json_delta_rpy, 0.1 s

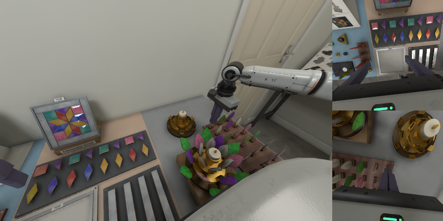R 394 -434 58, -1 0 -100, 100 -4 -1, 2. L 350 270 219, 0 0 -100, 0 -100 0, 128. Base. Camera 146 -38 477, 67 -33 -66, -44 -90 0

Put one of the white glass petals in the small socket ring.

{"right": {"position": {"x": 1.8, "y": 1.2, "z": 9.1}, "rotation": {"roll": 0.1, "pitch": 0.2, "yaw": -2.3}, "grip": 0.00}}
